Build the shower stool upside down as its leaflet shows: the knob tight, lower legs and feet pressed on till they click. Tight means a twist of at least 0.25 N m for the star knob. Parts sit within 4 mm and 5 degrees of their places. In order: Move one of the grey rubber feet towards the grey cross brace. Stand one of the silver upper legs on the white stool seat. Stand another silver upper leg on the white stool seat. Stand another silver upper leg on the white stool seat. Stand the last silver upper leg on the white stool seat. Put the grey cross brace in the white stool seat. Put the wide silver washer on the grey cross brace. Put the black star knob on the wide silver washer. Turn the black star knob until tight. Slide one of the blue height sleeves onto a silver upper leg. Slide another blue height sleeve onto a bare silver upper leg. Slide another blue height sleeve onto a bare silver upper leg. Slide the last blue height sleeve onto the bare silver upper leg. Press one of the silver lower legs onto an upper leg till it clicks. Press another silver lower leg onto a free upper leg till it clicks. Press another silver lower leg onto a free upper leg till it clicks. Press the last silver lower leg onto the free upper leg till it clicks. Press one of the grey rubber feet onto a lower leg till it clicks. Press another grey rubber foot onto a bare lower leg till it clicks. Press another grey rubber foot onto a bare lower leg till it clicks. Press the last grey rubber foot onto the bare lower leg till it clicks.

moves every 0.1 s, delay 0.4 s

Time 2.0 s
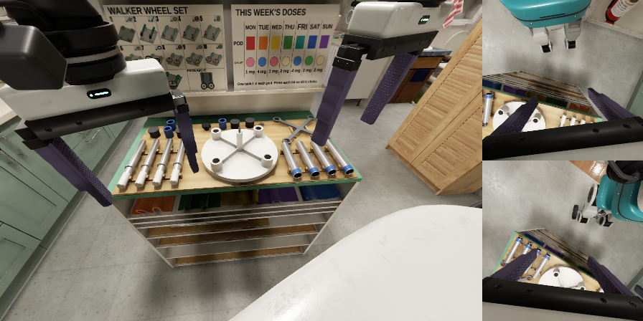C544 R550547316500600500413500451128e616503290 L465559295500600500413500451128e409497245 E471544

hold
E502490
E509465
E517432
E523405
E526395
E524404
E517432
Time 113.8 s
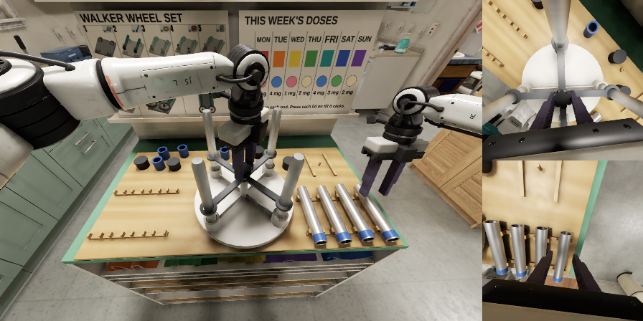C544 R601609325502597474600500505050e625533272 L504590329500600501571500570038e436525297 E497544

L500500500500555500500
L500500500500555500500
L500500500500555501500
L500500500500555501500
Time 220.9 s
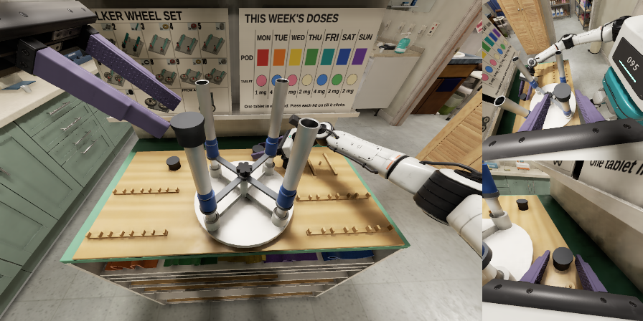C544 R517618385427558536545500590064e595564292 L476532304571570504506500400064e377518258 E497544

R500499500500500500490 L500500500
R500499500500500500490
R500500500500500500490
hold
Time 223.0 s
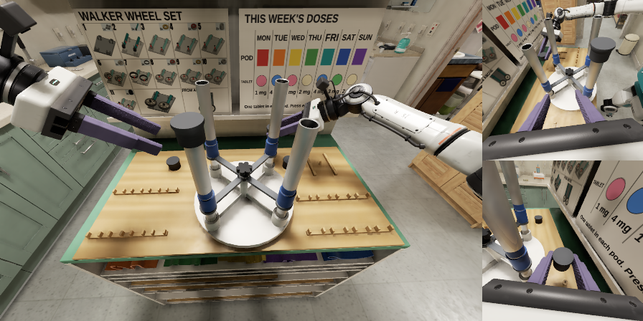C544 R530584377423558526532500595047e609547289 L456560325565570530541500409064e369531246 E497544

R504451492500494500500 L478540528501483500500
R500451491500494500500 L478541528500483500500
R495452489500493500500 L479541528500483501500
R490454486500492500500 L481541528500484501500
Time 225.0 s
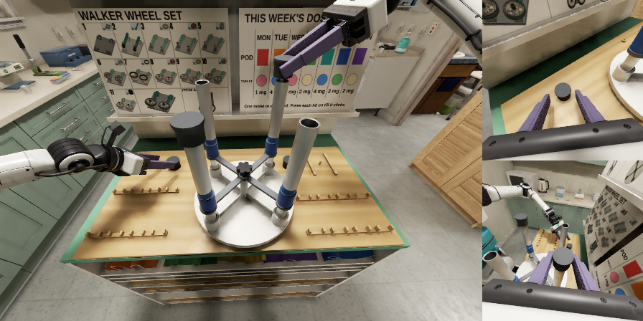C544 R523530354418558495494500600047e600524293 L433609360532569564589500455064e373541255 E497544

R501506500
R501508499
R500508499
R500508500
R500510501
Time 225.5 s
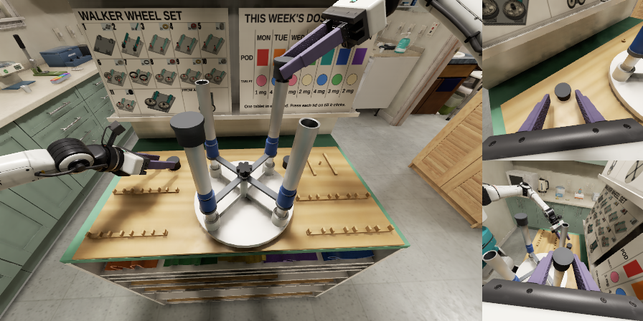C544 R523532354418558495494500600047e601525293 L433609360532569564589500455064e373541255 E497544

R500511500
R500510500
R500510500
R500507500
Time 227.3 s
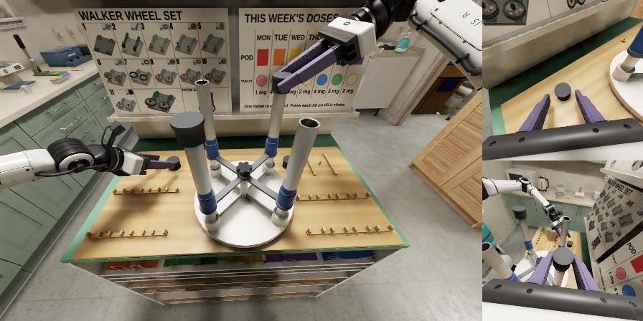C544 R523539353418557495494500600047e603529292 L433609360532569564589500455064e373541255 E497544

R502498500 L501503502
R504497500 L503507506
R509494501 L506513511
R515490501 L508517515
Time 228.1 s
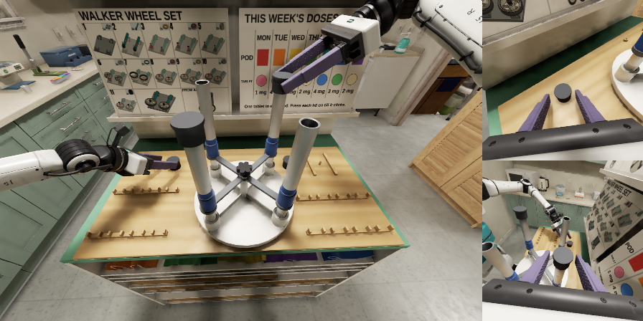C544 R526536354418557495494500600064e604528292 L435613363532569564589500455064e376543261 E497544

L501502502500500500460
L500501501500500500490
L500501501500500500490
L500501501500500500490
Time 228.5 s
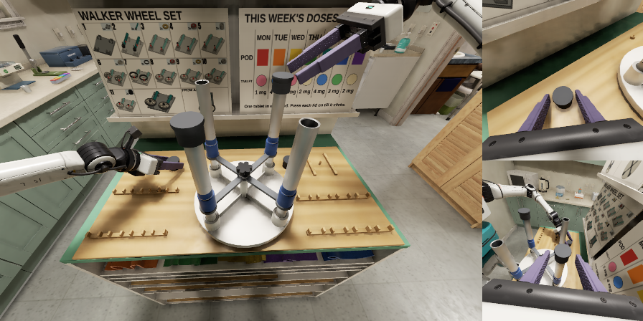C544 R532532354418557495494500600064e604526291 L437618368532569564590500456050e378545264 E497544

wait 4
R501501501500501500500 L500498500
R503505501500503499500 L501493500500501500500
R507515500499508499500 L503478500500504500500
R511526500499512499500 L506465498500507500500e496482496
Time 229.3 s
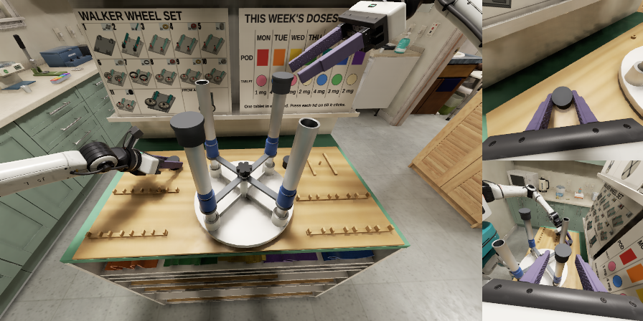C544 R532532354418557495494500600064e604526292 L437618368532569564590500456047e378546265 E497544

R514536501499515498500 L510455497500511500500
R513543501499517498500 L514450496500514500500
R512546502499517498500 L517448495500516500500
R512545503499516498500 L519447494500516500500
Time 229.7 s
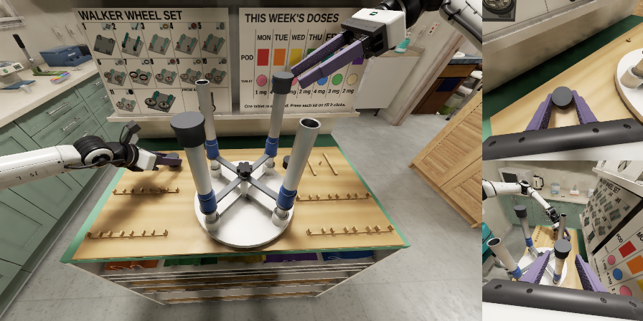C544 R535539354419559504505501600064e611530287 L439609368535569563587500451047e377541264 E497544

R511544504499516498500 L519447495500516500500
R511544504498517497500e515505480 L518448495500516500500
R512544505498517497500 L518448495500516500500
R512543504499517498500 L518448495500516500500
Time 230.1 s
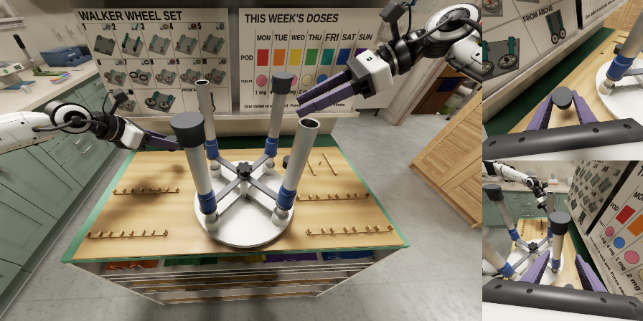C544 R540558355425561523531501595064e623538275 L445587365548569553574500432047e377536263 E497544

R513545504499517498500 L518448495499515500500e517481517
R513546504499517497500 L519449494500515500500e520478518
R512547504499517497500 L521450493500515500500
R511547504498517498500 L524452491500515500500
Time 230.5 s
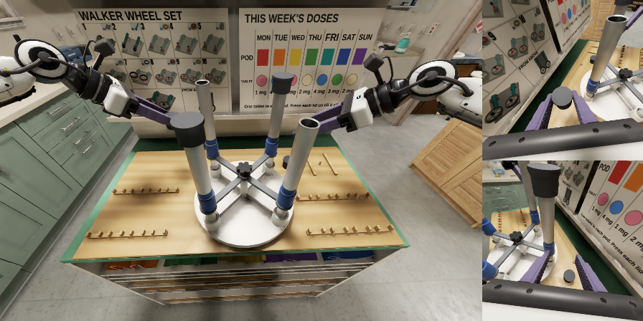C544 R545575357434565538552502586064e628540269 L452566363559569542557501418047e380531267 E497544

R508541505499516498500 L529455489500515500500
R505535506499514498500 L532461487500515500500
R503522506499509499500 L533472485500514500500
R501511504500505499500 L532483485500513500500
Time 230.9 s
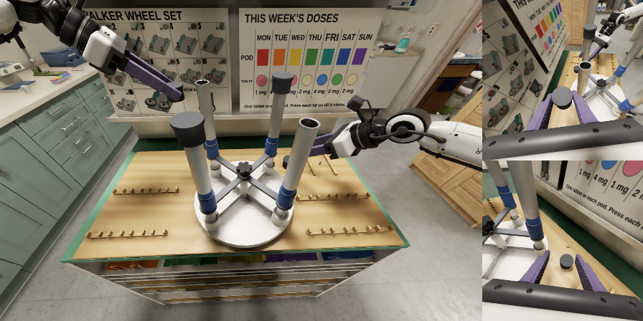C544 R551598359450568554574501567064e630544264 L463541360567570524534500406047e392520278 E497544

L524495488500510499500
L515504492500506499500
R500500500 L507507496500503499500
L503504499
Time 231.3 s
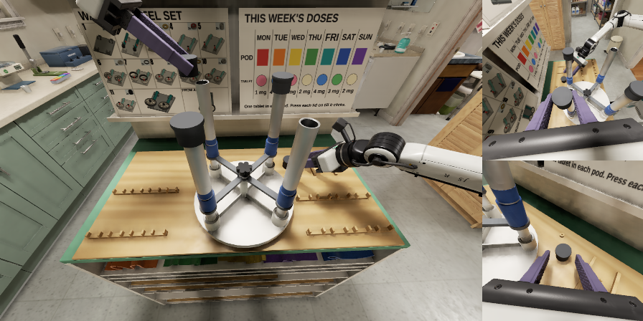C544 R552609361460569560583500556064e629547266 L477528353571570509513500401047e405514284 E497544

hold
hold
hold
hold
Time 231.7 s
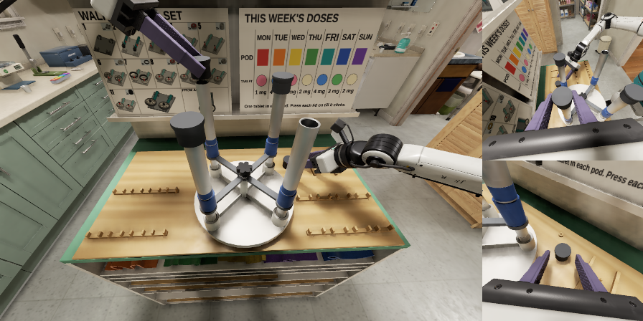C544 R552609361460569560583500555064e629547266 L481530351572569505507500400047e406515285 E497544

hold
L500502500
L499504500500501501500
L499506499
L499508499
L499508500
L500508500
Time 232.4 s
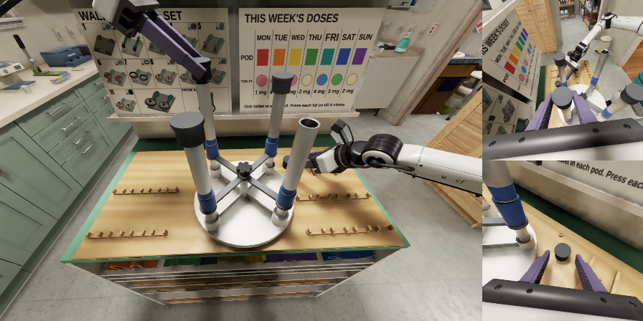C544 R552609361460569560583500555064e629547266 L481531351572569505507500400047e406515285 E497544

L500509500
L499510500
L499511500
L500510500
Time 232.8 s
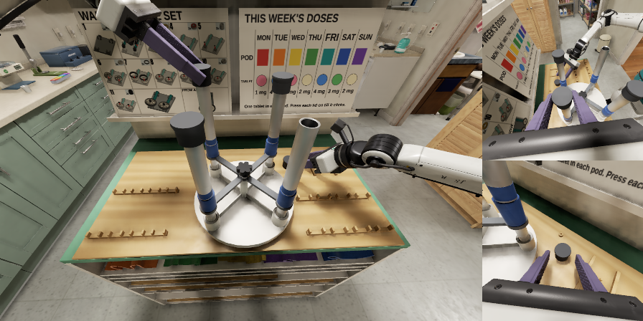C544 R552609361460569560583500555064e629547266 L481534351572570504506500400047e405517285 E497544

L500507500
L500506500
hold
hold
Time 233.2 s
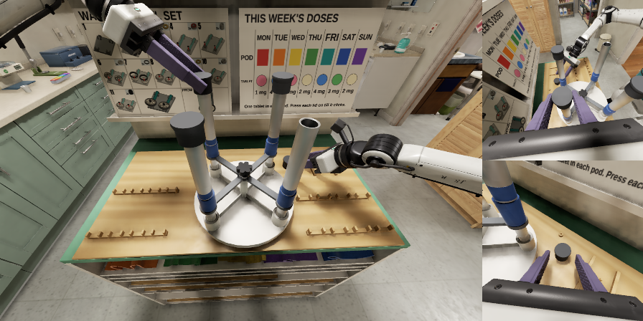C544 R552609361460569560583500555064e629547266 L481538351572569504506500400047e403520285 E497544

L500503500
L500501500
L500500500
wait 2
L499500500499500500517
hold
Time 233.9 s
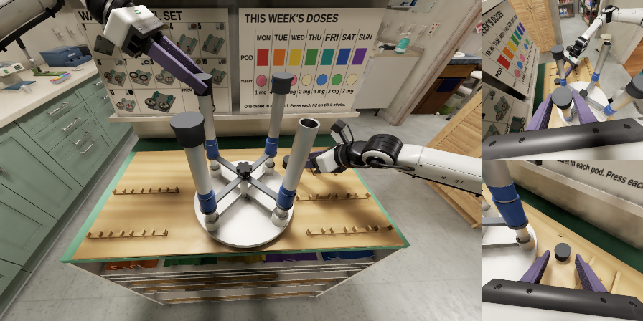C544 R552609361460569560583500555064e629547266 L481538351572569505506501400047e403520285 E497544

hold
hold
R499502502
R498504504 L499498500
R495509507 L494494500
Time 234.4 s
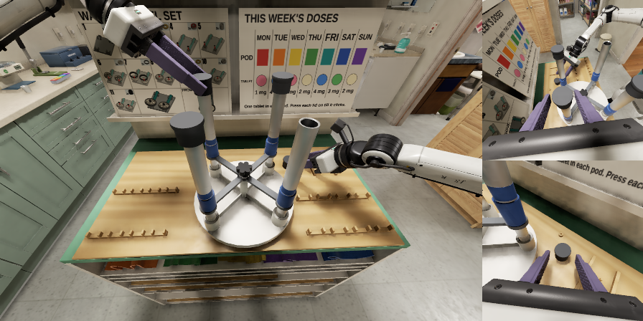C544 R552609361460569560583500555064e629547266 L481538351572570504506500400064e403520285 E497544

R491515512 L489489499
R490517514 L486486499
R492515513e489504514 L485486499
R495510509500500500460 L488488499
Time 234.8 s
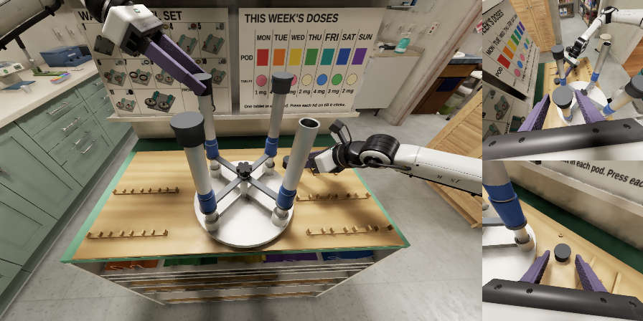C544 R551611363460569560583500555064e627548268 L480537351572570504506500400064e403519285 E497544

R497505506500500500460 L493492499
R498504502500500500460 L496496500
hold
hold
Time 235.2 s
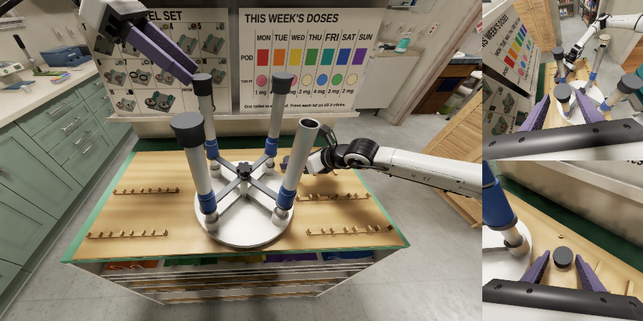C544 R547617368460569560583500555064e623551273 L474532351572570504506500400064e402517284 E497544

R500499500500500500460
R500500501500500500490
R500499501500500500490
R500500500500500500490
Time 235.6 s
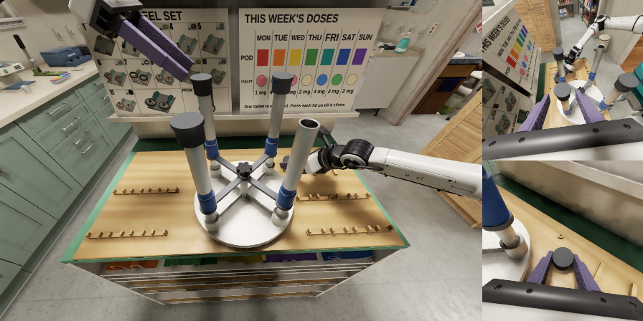C544 R547619369460569560583500555047e622552275 L473531351572570504506500400064e402516284 E497544

hold
hold
hold
hold
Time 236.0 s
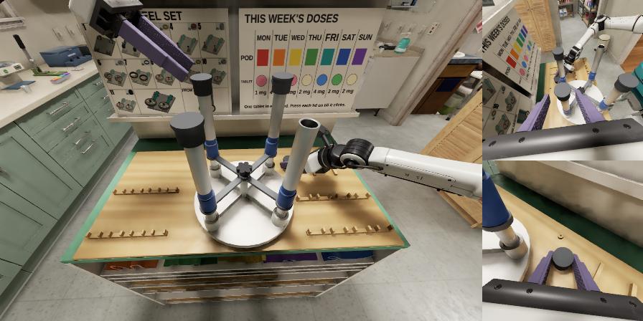C544 R547619369460570560583500555047e622552275 L473531351572570504506500400064e402516284 E497544

hold
R500497500 L497498499
R500492499500499500500 L491495498
R498479496500496500500 L479489494
R496467493500492500500 L469484490e488491488
R494458487500488500500 L464482488
R493454482500486500500 L465483488
R492452478500484500500 L476489492
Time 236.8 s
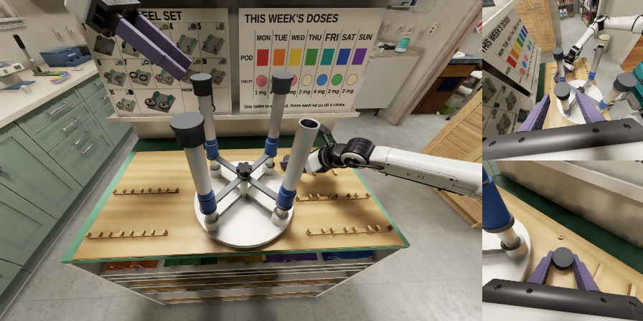C544 R547616369459570559582500557047e623550274 L470529350572570504506500400064e401516282 E497544

R491452476499483500500 L488495496
R492453475499483500500 L495498499
R492453474500483500500
R492453473500482500500
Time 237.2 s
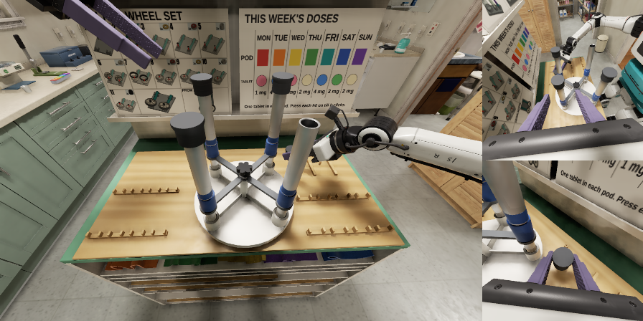C544 R545600364451569553573500568047e626544271 L457522345572569504506500400064e396513278 E497544

R492453473499482500500e498486502
R492453474499482500500
R492454473499482500500
R492455472499482500500
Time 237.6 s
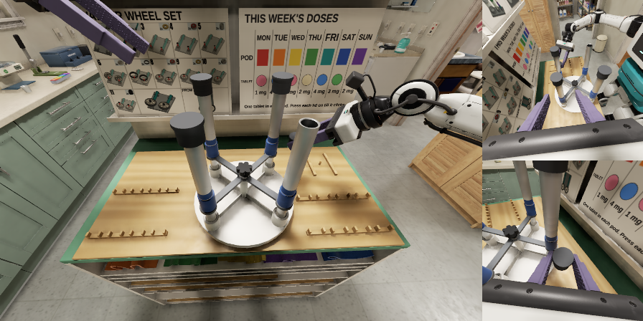C544 R541576351438570537551499586047e628538268 L453521344572570504506500400064e396512277 E497544

R491455470500482500500
R490456468500482500500
R489458467499482500500
R488462465499483500500
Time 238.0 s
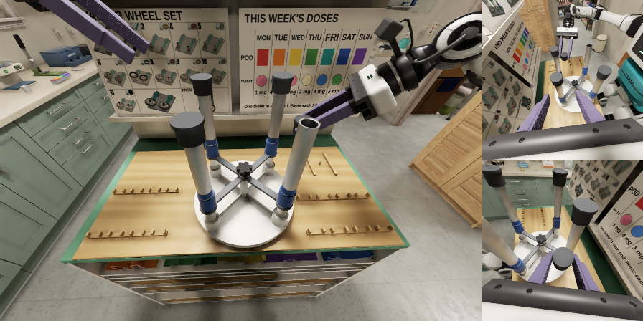C544 R538556339431570518526500597047e626532270 L453521344572570504506500400064e396512277 E497544

R486468463500484500500e491484507
R486477463500486500500
R487488467499488500500
R490499476499492501500
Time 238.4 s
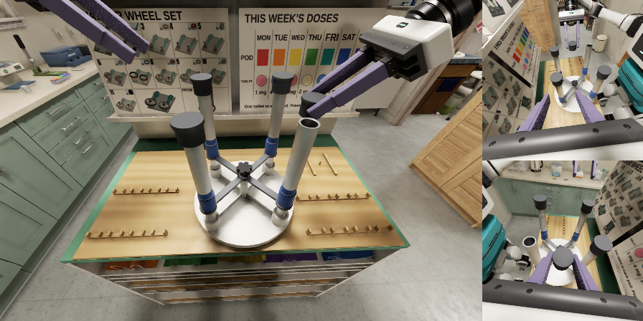C544 R533537325428570499499500600047e622526275 L453521344572570504506500400064e396512278 E497544

R493506486500496501500
R497506493500498500500
R499503498
R500502500
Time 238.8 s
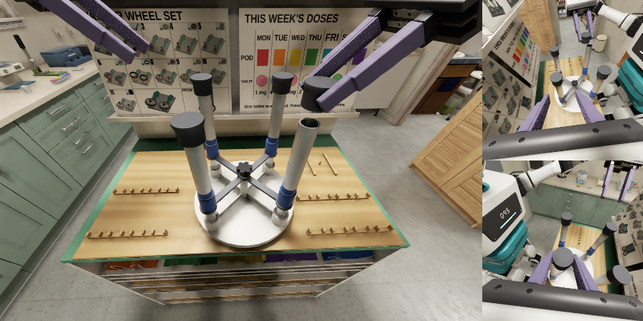C544 R527528310430570485479500598047e620523277 L453521344572570504506500400064e396512278 E497544

hold
hold
hold
hold
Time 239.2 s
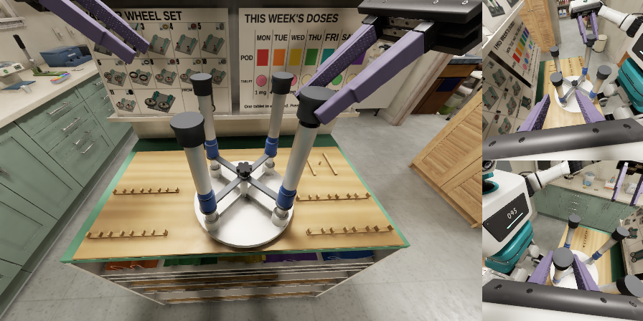C544 R526530307431570483477500597047e620524277 L453521344572570504506500400064e396512278 E497544

R500501500
R500503500500500501500
R500506500
R500507499
R500508499
R500508500
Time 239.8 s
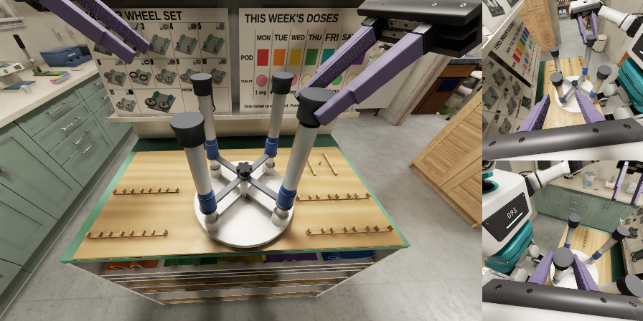C544 R526531307430570483477500597047e621524276 L453521344572570504506500400064e396512277 E497544

R500509500
R500510500
R500510500
R500510500
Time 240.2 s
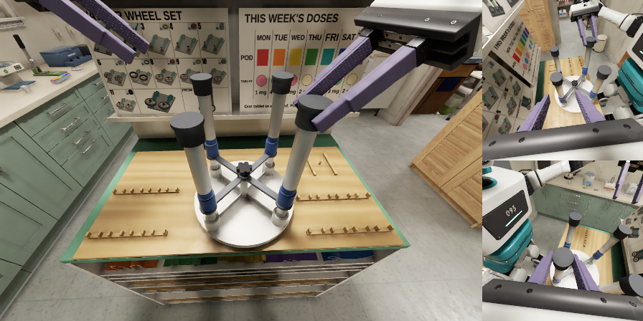C544 R526534307430569483477500597047e622526275 L453521344572570504506500400064e396512278 E497544

R500507500
R500506500
hold
R500505501
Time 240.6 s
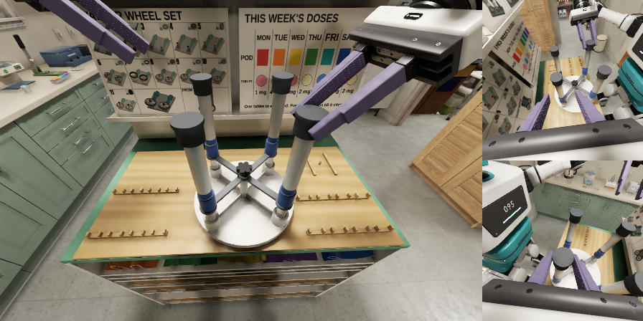C544 R526539307430569483477500597047e623528275 L453521344572570504506500400064e396512278 E497544

R500503501
R500500500
hold
hold
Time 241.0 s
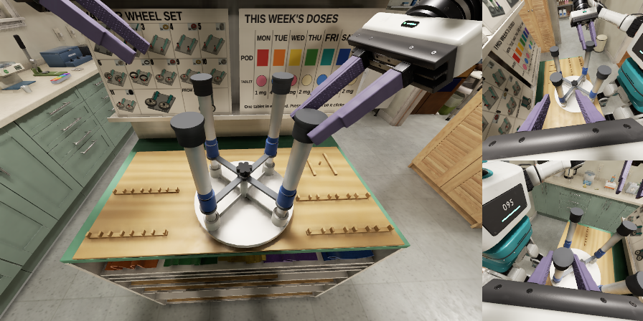C544 R526539307429569483477500597047e623529275 L453521344572570504506500400064e396512278 E497544

hold
R500500500500500499517
hold
hold
hold
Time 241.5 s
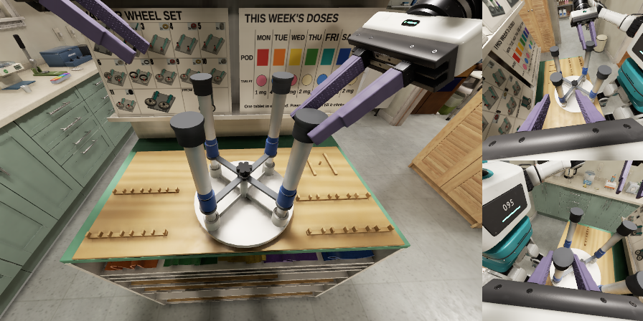C544 R526539307430569483477500597047e623528275 L453521344572570504506500400064e396512278 E497544

hold
hold
R501498501
R503496501
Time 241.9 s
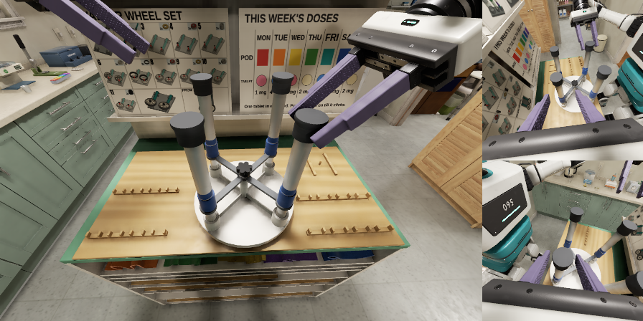C544 R526539307430570483477500597064e623528275 L453521344572570504506500400064e396512278 E497544

R509492502
R517485504
R525479503
R531477501
R537478498e508493487
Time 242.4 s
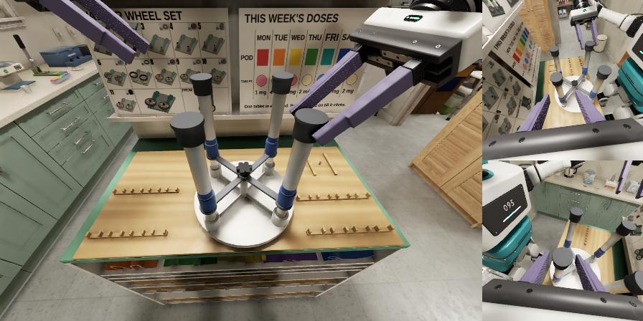C544 R527538307430570483477500597064e623528275 L453521344572570504506500400064e396512277 E497544

R540480494
R540482492
R538484492
R530489493
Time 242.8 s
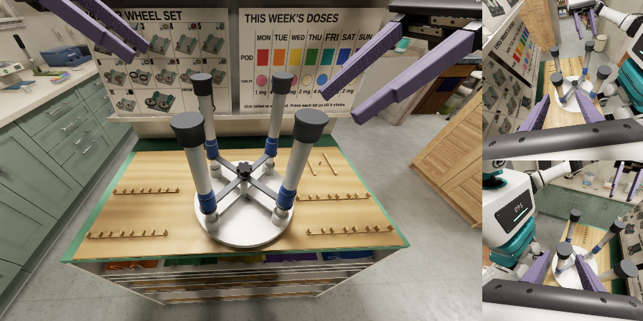C544 R541528308430569483477500597064e625525271 L453521344572570504506500400064e396512277 E497544

R517494495
R507497498
hold
R500500500
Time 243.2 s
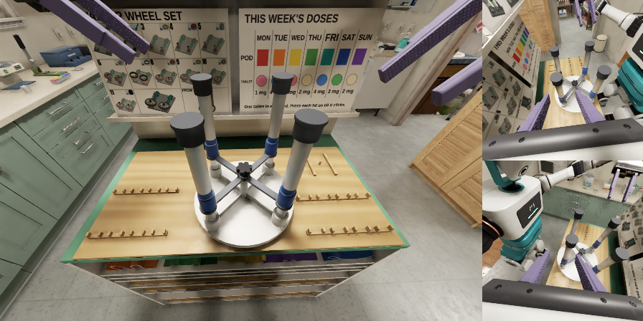C544 R557521305430569484477500597064e628525266 L453521344572570504506500400064e396512277 E497544

hold
hold
hold
hold
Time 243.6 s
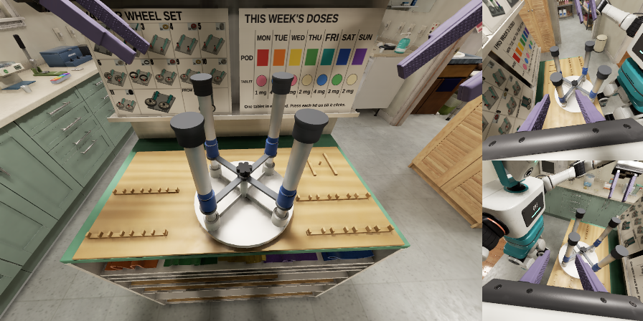C544 R559520304430570483477500597064e629524265 L453521344572570504506500400064e396512277 E497544

hold
hold
hold
hold
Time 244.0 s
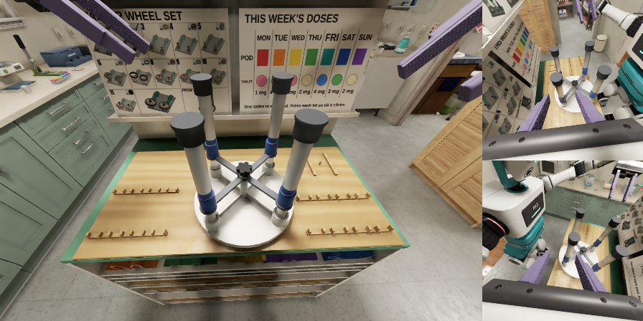C544 R559520304430570483477500597064e629524265 L453521344572570504506500400064e396512277 E497544

hold
hold
hold
hold
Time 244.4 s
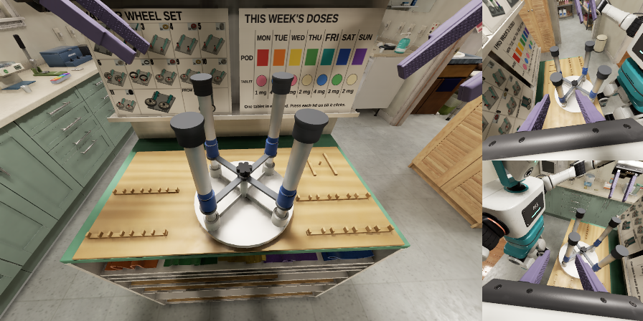C544 R559520304430570483477500597064e628524265 L453521344572570504506500400064e396512277 E497544

done
